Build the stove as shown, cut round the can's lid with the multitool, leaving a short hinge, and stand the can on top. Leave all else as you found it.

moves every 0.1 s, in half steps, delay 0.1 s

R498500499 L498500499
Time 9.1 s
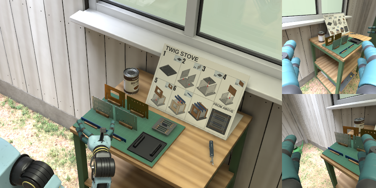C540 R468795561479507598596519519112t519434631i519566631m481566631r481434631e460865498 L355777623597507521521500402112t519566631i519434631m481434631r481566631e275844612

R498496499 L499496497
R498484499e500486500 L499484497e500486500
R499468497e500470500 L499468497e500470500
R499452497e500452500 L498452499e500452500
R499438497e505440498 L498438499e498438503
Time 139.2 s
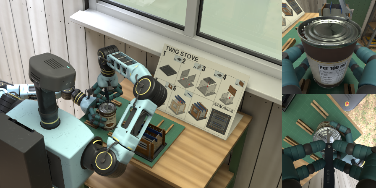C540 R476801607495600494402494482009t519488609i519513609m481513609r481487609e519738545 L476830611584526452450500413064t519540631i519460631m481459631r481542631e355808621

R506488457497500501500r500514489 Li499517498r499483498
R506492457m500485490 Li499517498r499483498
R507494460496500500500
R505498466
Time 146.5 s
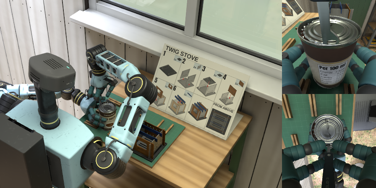C540 R470805614507600493440499420009t519488609i519513609m481513609r481487609e510744555 L476830611584526452450500413064t519540631i519460631m481458632r481542631e355808621

R494478494500472500500 Lt499491500i501515498m501515499r501485499
R496490491500460500500
R497498489500456500500r500519485
R500508491500466500500 Lt500490499i501516498m501516499r501484499
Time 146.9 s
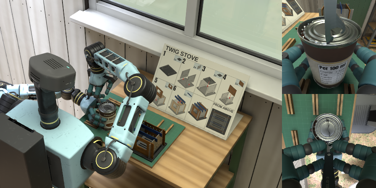C540 R470802614509599494453499412009t519488609i519513609m481513609r481487609e510743555 L476830611584526452450500413064t518540631i519460631m481459632r481542631e355808621

R502516492 Lt500489499i501517498m501517498r501483498
R504524493 Li501518498m501518498r501482498
R506532494 Li501518498m501517498r501482498
Li501517498m501516499r501483499
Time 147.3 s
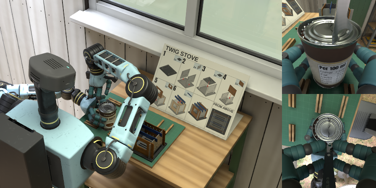C540 R470803613509600496464500407009t519488609i519513609m481512609r481487609e512744555 L476830611584526452450500413064t518540631i519460631m481459631r481542631e355808621

R506528497 Lt500490499i501516498m501516499r501484499
R500492500 Lt500491499i501515498m501515499r501485499
R497476498498498499500 Li501515499m501515499r501485499
R495474497501486498500r500520485 Lt500491500i501515499m501515499r501485499
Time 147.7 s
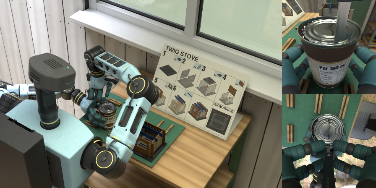C540 R470805613509599495464499407009t519488609i519513609m481513609r481487609e512745555 L476830611584526452450500413064t519540631i519460631m481458631r481542631e355808621

R497478494501472498500 Li501515499m501514499r501485499
R497488489501460498500
R500496488500458500500 Lt500490499i501516498m501515499r501484499
R500508491500468500500 Lt500489499i501517498m501517499r501483499
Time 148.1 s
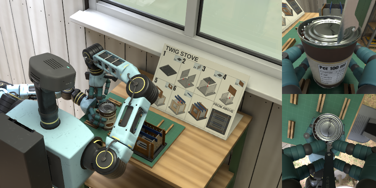C540 R469802612510599497481499402009t519488609i519513609m481513609r481487610e512744554 L476830611584526452450500413064t519540631i519460631m481458631r481542631e355808621

R504518493 Li501518498m501517499r501482499
R505526496r500520484 Li501517498m501517499r501483499
R506532497 Lt500490499i501517498m501516499r501483499
R506532497r500519484 Lm501516499r501484499
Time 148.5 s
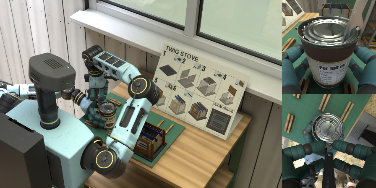C540 R469803611510599499489500401009t519488609i519513609m481513609r481487609e514744554 L476830611584526452450500413064t519540631i519460631m481458631r481542631e355808621

R505528498 Li501516499m501515499r501485499
R501494498m500481484 Lt500491500i501515499m501515499r501485499
R497478498498498499500 Li501515499m501515499r501485499
R498474496500486500500 Li501515499m501515499r501485499
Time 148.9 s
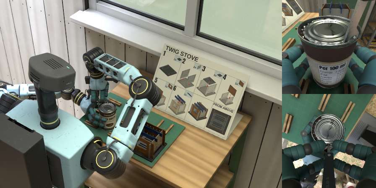C540 R470805611510599498489499401009t519488609i519513609m481513609r481487609e514745554 L476830611584526452450500413064t519540631i519460631m481458631r481542631e355808621

R498478492500472500500 Li501516498m501515499r501485499
R500488488500460500500 Lt499489499i501518498m501517499r501482499
R501496487500458500500 Lt499488499i501519498m501518498r501481498
R503508490500468500500e507500495 Li501519498m501518498r501481498
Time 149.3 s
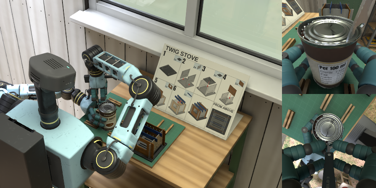C540 R469802610510599500506499400009t519488609i519513609m481513609r481487609e515745553 L476830611584526452450500413064t518540631i519460631m481459631r481542631e355808621

R504518493 Li501519498m501518498r501482498
R506526497r500519483 Lt500489499i501518498m501517499r501482499
R505532498m500480483 Lt500490499i501517498m501516499r501483499
R507532499
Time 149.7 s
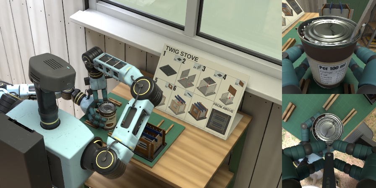C540 R469803610510600501515500401009t519488609i519513609m481513609r481488609e516744553 L476830611584526452450500413064t518540631i519460631m481458631r481542631e355808621

R505528498r500519484 Li501516498m501516499r501484499
R501494498 Lm501516499r501485499
R498478496 Lm501516499r501485499
R497474498501500498500 Lm501516499r501485499
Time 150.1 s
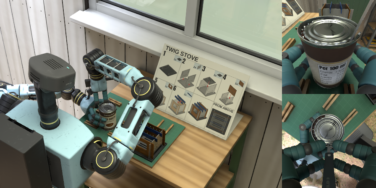C540 R470805610510600500515499401009t519488609i519513609m481513609r481487609e516745553 L476830611584526452450500413064t518540631i519460631m481458632r481542631e355808621

Lm501516499r501484499
hold
hold
hold
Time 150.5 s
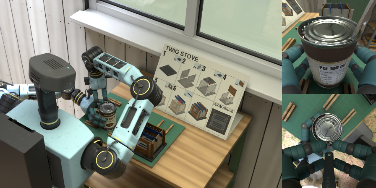C540 R469802610511599501515499401009t519488609i519513609m481513609r481487609e515744553 L476830611584526452450500413064t518540631i519460631m481459632r481542631e355808621

hold
R501498494500486500500
R502498492500470500500
R504498489500458500500
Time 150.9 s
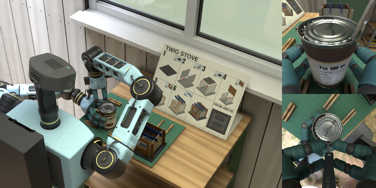C540 R469802610511599501518499402009t519488609i519513609m481513609r481487609e516744552 L476830611584526452450500413064t518540631i519460631m481459632r481542631e355808621

R504500489500456500500
R505508491500468500500m500479482
R505518496
R505526498
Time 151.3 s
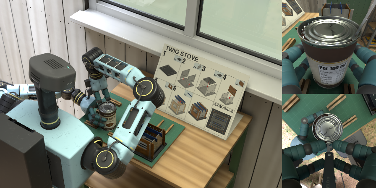C540 R470803608510599503538499408009t519488609i519513609m481513609r481487609e518745552 L476830611584526452450500413064t518540631i519460631m481459632r481542631e355808621

R505532498
R507532499r500519483
R506528501498500499500
R501492498
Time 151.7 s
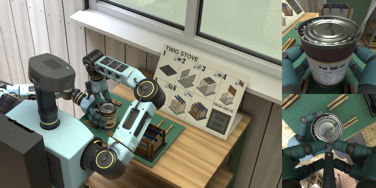C540 R470805608510599503540499408009t519488609i519513609m481513609r481487609e519746552 L476830611584526452450500413064t518540631i519460631m481458632r481542631e355808621

R498476495500498500500
R499474493501486498500
R500478491501472498500 Lt500491500m501515499r501485499
R503488490501460498500
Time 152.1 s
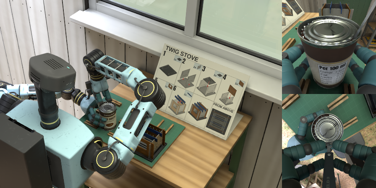C540 R470803608510599503545499411009t519488609i519513609m481513609r481487609e519746551 L476830611584526452450500413064t518540631i519460631m481458632r481542631e355808621

R505496491500458500500
R506508494500468500500 Lt500490499m501516498r501484498
R505518496 Lt500489499i501518498m501517498r501482498
R505526498500492500500m500479481 Lm501518498
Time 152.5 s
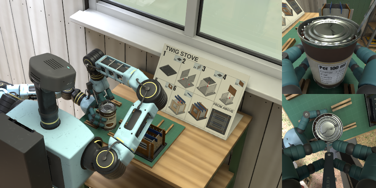C540 R471803607509599505561499420009t519488609i519513609m481513609r481487609e521747551 L476830611584526452450500413064t518540631i519460631m481459631r481542631e355808621

R507532499 Li501518498
R506532501 Lt500490499i501517498m501516499r501484499
R506528501 Lt500491499i501516498m501515499r501485499
R501492498 Li501515498m501514499r501486499
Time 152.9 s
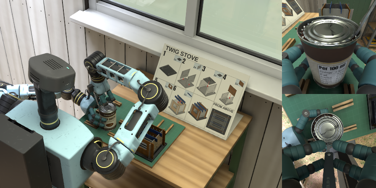C540 R471806607509599505562499422009t519488609i519513609m481513609r481487609e521748551 L476830611584526452450500413064t519540631i519460631m481458631r481542631e355808621

R498476495500498500500 Lt500492500i501514499m501514499
R501474494500486500500 Li501514499m501514499
R502478492502472501500r500520483 Li501514499m501513499
R506488490503460499500 Lt500490499i501515498m501514499r501485499
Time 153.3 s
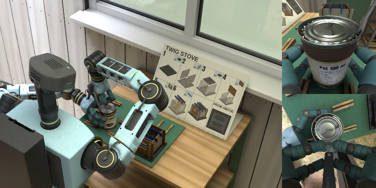C540 R471803607509600505565498424009t519488609i519513609m481513609r481487609e522747550 L476830611584526452450500413064t519540631i519460631m481459631r481542631e355808621

R508496491500458500500 Li501517498m501516499r501483499
R507506495500468500500 Lt500489499i501517498m501516499
R505518498e507506499 Lt500490499m501516499
R504526500500492500500 Li501516499m501515499r501484499
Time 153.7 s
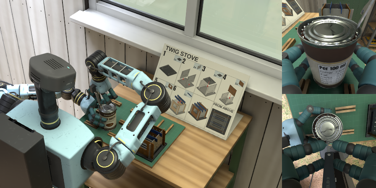C540 R472803606507599507579499439009t519488609i519513609m481513609r481487609e524748549 L476830611584526452450500413064t519540631i519460631m481459631r481542631e355808621

R504532500
R505532503 Lt500492500i501515499m501514499r501486499
R506526506 Li501514499m501514499r501487499
R506506506 L502502501t500493500i501514499m501513499r501488499
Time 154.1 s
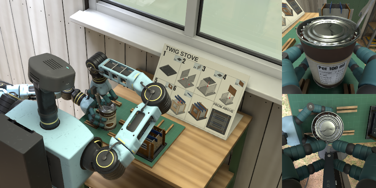C540 R472804605506600507581499441009t519488609i519513609m481513608r481487608e524749550 L476830611584526452451500413064t519539631i519459631m481458631r481541631e356808621

R505486503502498497500m500479483 Lt500494500i501514499
R506482501502486497500r500520485 Li501514499
R506484494503472499500 Lt500492499i501515498m501514499r501487499
R508488491503460499500m500479483r500521484 Lt500490499i501516498m501515499r501484499
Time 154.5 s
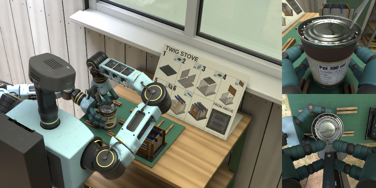C540 R473803606507600507583498444009t519488609i519513609m481512609r481487609e524748549 L476830611584525452450500413064t519540631i519460631m481459631r481543630e355808621

R509496492500458500500 Lt500488499i501518498m501517499r501481499
R506508497500468500500 Li501517498m501517499r501482499
R504518500r500522482 Lt500490499i501516498m501516499r501483499
R503526502m500480483 Li501515498m501515499r501484499
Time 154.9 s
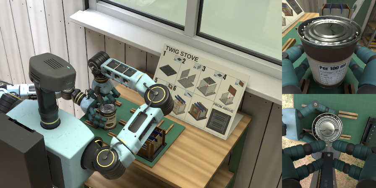C540 R474803605505599509592499462009t519488609i519513609m481512609r481486611e527750548 L476830611584526452450500413064t519540631i519460631m481459631r481542630e355808621

R503528502r500522481 Li501515498m501514499r501485499
R503526502r500522481 Lt499491499m501514499r501485499
R503520502r500522481 Lt499492500i501514499m501513500r501486500
R503500502m500481485 Lt500493500i501513499m501513500r501488500
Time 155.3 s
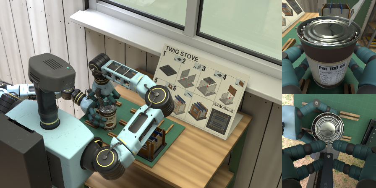C540 R474805605505599509593499463009t519488609i519513609m481511607r481486610e527751548 L476830611584526452450500413064t518539631i519459631m481458631r481542630e356808621

R503482499m500481487 Lt500494500i501512499m501512500r501489500
R501480498r500523481 Li501513499m501513499r501488499
Rm500481487 Lt500491500i501515499m501515499r501486499
R498488495r500523480 Lt500489499i501517498m501517498r501483498
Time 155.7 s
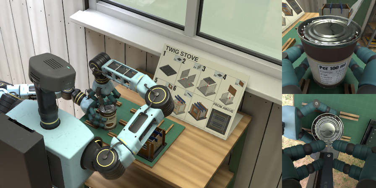C540 R474803606505600509593499463009t519488609i519513609m481512609r481486610e527750548 L476830611584526452450500413064t519540631i519460631m481459631r481543631e355808621

Rr500523479 Lt500488499i501518498m501517498r501482498
Rr500522479 Li501518498m501517498r501482498
Lt500490499i501517498m501516499r501483499
Rm500480484r500522478 Li501516498m501515499r501484499
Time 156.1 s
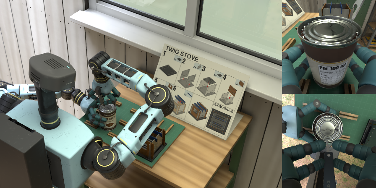C540 R474802605505599509593499463009t519488609i519513609m481513610r481487610e527750548 L476830611584526452450500413064t519540631i519460631m481459631r481542631e355808621

R499498497500502500500 Lt500491500i501515499m501514499r501485499
R495494493500514500500m500480483r500521478 Li501514499m501513499r501486499
R488492489499528502500 Lt500492500i501514499m501513499r501486499
R481494480498540503500 Lt500491499m501514499r501485499
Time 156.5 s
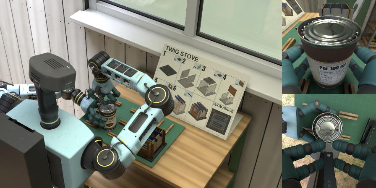C540 R473802605505599509592499460009t519488609i519513609m481513610r481487610e526749548 L476830611584526452450500413064t519540631i519460631m481459631r481542631e355808621

R481500477498542503500r500521478 Lt500490499i501516498m501515499r501484499
R486512480499532502500m500480482 Li501517498m501516499r501483499
R494520487r500521478
R498522495499508502500m500480481r500520477e500502500 Li501516498m501515499r501484499
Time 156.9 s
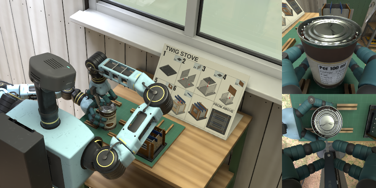C540 R471802602506600507582500442009t519488609i519513609m481513610r481488610e525748548 L476830611584526452450500413064t519540631i519460631m481459631r481542631e355808621

R503516502 Lt499491500i501515499m501514499r501485499
R506508506
R508502509
R510498510m500480480
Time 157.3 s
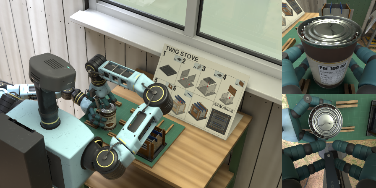C540 R471805603505600507580500440009t519488609i519513609m481514611r481488608e525748548 L476830611584526452450500413064t518540631i519460631m481459631r481542631e355808621

R509494512 Lt500490499i501516498m501516499r501484499
R509494512m500479479r500519480
R509492512 Lt500489499i501517498m501516499r501483499
R511492513r500519481
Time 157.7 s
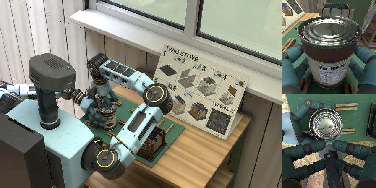C540 R472804604505600506580500441009t519488609i519513609m481514610r481489608e525749549 L476830611584526452450500413064t518540631i519460631m481458631r481542631e356808621

R512494511m500479478 Lt500491500i501516499m501515499r501485499
R510494510 Lt500492500i501515499m501514499r501486499
R508496507r500519482 Lt500494500i501514499m501513499r501487499
Rm500479477 Li501514499m501513500r501488500
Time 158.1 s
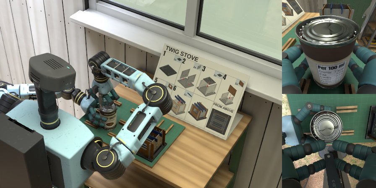C540 R473804606504600506581500441009t519488609i519513609m481514610r481489608e525749549 L476829612584526452450499413064t519538631i519458631m481458631r481541631e356808621

Rr500519483 Lt500496500i501514499m501512500r501489500
Li501513499m501512500r501490500
Rm500478477 Li501513499m501513499r501490499
Li501514499m501514499r501489499
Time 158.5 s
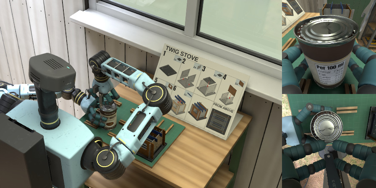C540 R473803606504600506581500441009t519488609i519513609m481514610r481489608e525749549 L476830612584525452450499413064t519538631i519458631m481457632r481541631e356808621

Rr500518484 Lt499495499i501515499m501515499r501488499
R502500497m500478476 Li501515499m501514499r501488499
R498498492 Li501515499m501513500r501489500
R495496488r500518485 Lt500496500i501514499m501512499r501490499
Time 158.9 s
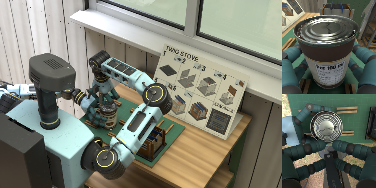C540 R473804606504600506581500441009t519488609i519513609m481514610r481488608e525749549 L476830612584525452450499413064t518538631i519458631m481458631r481541631e356808621

R495490488 Li501513499m501511499
R496482491 Lt500496500i501512499m501511499
R498478495 Li501513499m501512500r501490500
R500482496
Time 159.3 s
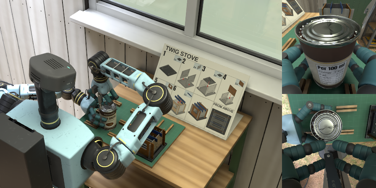C540 R472802605505600507580500441009t519488609i519513609m481513609r481488609e525748548 L476830612584526452450500413064t518539631i519459631m481458631r481542630e355808621

R499488497r500519485
Rm500479478 Lt500493500i501514499m501512499r501488499
Lt500492500i501515499m501514499r501486499
Rm500480481 Lt500491500i501516499m501515499r501485499
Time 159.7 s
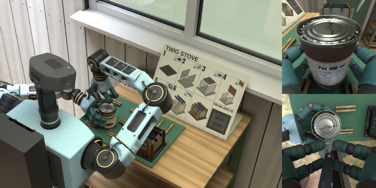C540 R472800605505600507580500441009t519488609i519513609m481512607r481486611e525747548 L476830612584526452450501413064t518540631i519460631m481458631r481542631e355808621

Rr500521482 Li501516499m501515499r501485499
R502496497 Li501515499m501514499r501485499
R512480495501502498500m500480482r500521481 Lm501514499r501485499
R529466493
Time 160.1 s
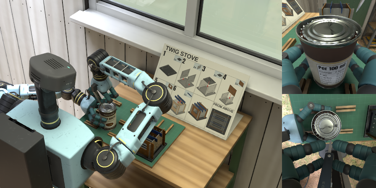C540 R472800605505600507580500441009t519488609i519513609m481511607r481486611e525747548 L476830612584526452450501413064t518540631i519460631m481459631r481542631e355808621

R566468489504508498500m500480483r500521480
R602482487505512496500
R630496482506514494500m500480484r500521479
R642502482507516492500
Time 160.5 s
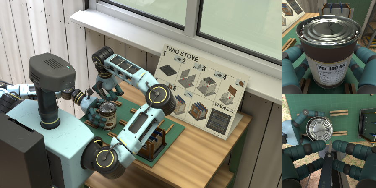C540 R483796604507599508578500437009t519488609i519513609m481511607r481486611e531747541 L476830612584525452450501413064t518539631i519460631m481459631r481542631e355808621

R647504480505516491500m500480484r500521478e558514427
R647506480506516490500m500480484e550514427
R647506480506516490500m500480485
R647506480505516491500r500521477
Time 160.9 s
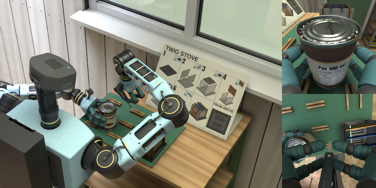C540 R506797602511599511572500431009t519488609i519513609m481511608r481486611e541750529 L476830612584526452450501413064t518539631i519460631m481459631r481542631e355808621

R647506480507518492500
R647506480507518492500m500480485
R647506480508518491500
R647506480506516490500
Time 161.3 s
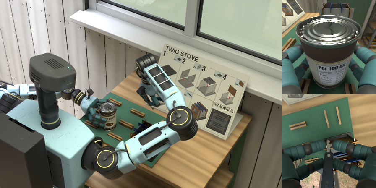C540 R529798600516598514565500424009t519488609i519513609m481512610r481487610e546754519 L476830612584526452450501413064t518539631i519460631m481459631r481542631e355808621

R647506480506516490500m500479483e517518459
R647508480506516490500e514516464
R645512479505516491500m500479481e511516469
R640520476505516491500
